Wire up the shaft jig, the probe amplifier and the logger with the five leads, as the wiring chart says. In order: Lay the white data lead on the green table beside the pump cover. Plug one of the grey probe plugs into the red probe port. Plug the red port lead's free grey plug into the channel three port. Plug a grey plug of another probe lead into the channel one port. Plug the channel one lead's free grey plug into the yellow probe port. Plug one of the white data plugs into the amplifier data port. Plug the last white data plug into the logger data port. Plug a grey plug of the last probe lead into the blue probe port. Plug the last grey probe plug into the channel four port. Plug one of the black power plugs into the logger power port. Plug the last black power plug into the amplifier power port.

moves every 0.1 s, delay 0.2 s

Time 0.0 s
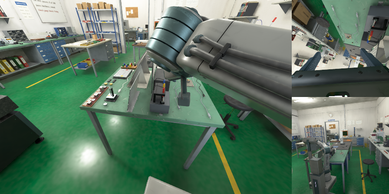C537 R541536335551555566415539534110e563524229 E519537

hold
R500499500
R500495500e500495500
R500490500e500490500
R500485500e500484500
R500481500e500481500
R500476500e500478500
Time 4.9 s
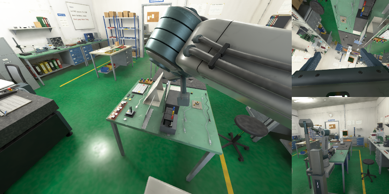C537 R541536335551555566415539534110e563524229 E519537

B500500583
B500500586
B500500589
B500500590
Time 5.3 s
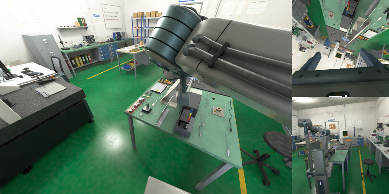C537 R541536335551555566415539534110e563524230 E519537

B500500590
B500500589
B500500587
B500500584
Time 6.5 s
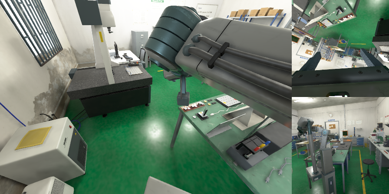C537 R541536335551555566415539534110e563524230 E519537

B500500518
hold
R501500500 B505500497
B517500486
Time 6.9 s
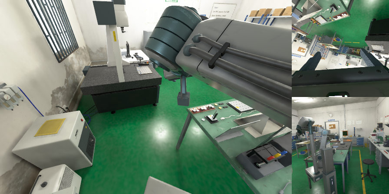C537 R541536335551555566415539534110e563524229 E519537

B532499473
B546498462
R502501503 B556498453
B563497450
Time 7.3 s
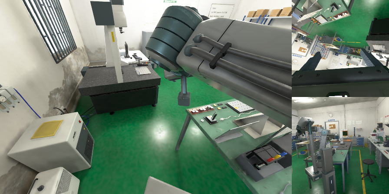C537 R541536335551554566415539534110e563524230 E520537

B566497447
R501500501 B566497447
B561497452
B554498457
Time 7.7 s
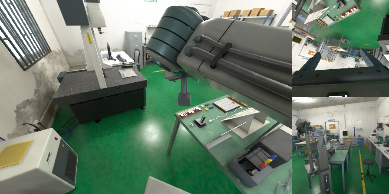C537 R541536335551555566415539534110e563524229 E520537

B543498465
B530499477
B515499488
R498499497
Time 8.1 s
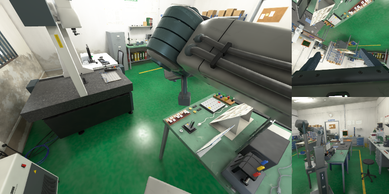C537 R541536335551555566414539534110e563524228 E519537

hold
hold
hold
hold
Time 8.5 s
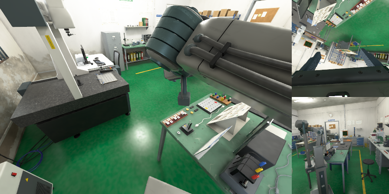C537 R541536335551555566415539534110e563524229 E519537

hold
hold
E488502
E461506
E428512
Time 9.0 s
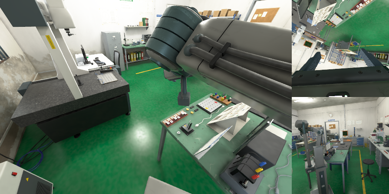C537 R541536335551555566415539534110e563524229 E519537

E403516
E397517
E415514
hold
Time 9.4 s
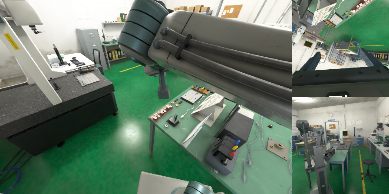C539 R518535342536555576409539515110e562524243 E507539

hold
hold
hold
hold
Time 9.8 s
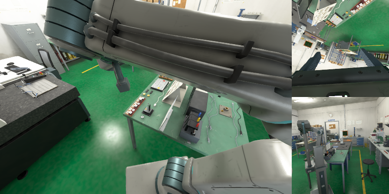C542 R486534343513555583409539488110e556523261 E491542

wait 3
R499501501500501501500
R498503504499503504500
R497506507499505508500
R496509511498508511500
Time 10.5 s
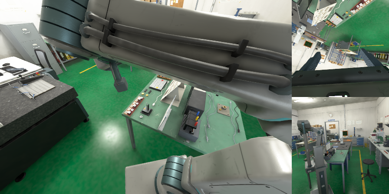C542 R485534343512555583409539488110e556523261 E490542

R495512514498511514500
R494515518497514517500e482496501
R493518521497517521500e480496501
R495520524497520524500e478496504
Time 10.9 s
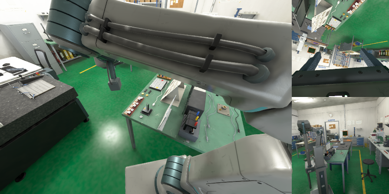C542 R483538347513558580403525497110e552522263 E490542

R496523528497523526500e477496508
R497525533497527528500e475496511
R499527536497530531500e475496514
R502528538498532533500e476497516
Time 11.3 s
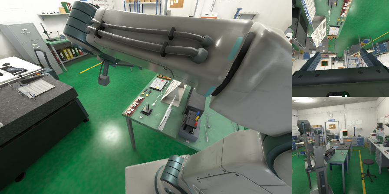C542 R481546356514566574403494524110e543520264 E490542

R506530540499535534500e477498518
R509530542499538534500
R512531544499540534500
R516531546500541534500
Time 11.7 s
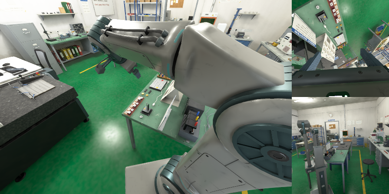C542 R481556369513574566428462557110e534519270 E490542

R521531546500542534500
R525529545501543534500
R529529544502543532500
R532527542502542531500e496505529
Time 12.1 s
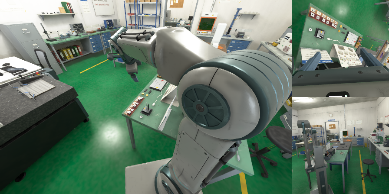C542 R487570390511581557502442582110e526519282 E490542

R533526539502540529500e500506529
R535524536503539527500e502506527
R534522532503536524500e502506524
R533520528503533522500e503506522
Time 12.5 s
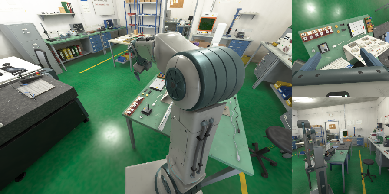C542 R499581407507584553569457559110e523521294 E490542

R532518525503529520500e504506520
R530516521503526517500e504506517
R525512516502521513500e505505514
R519509512502516510500
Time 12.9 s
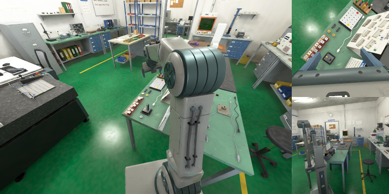C542 R512589419505584553597483517110e524524303 E490542

R514506508502511507500
R509504505501507505500
R503502502500503502500
hold
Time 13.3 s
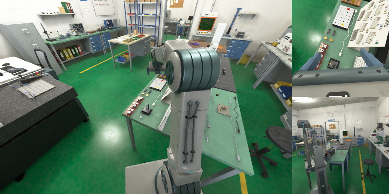C542 R521593424506584554600498492110e526526308 E490542

hold
R500499499
hold
hold
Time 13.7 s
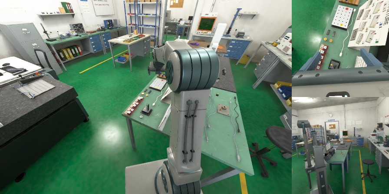C542 R522594425505584554599500490110e526526308 E490542

R501510503499500500460
R503521506499500500460
R504535510498500500460
R505543513497500500460
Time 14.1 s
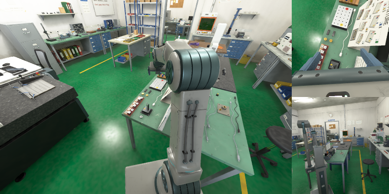C542 R522594425505584554599500490101e526526309 E490542

R506549514497500500460
R507551515497500501484
R507552515497500501500
R506552515496500500500
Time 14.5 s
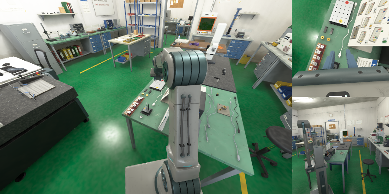C542 R524611430506586551599500490030e525531318 E490542

R506553514497500500500
R505553514497500500500
R504553513
R503552513
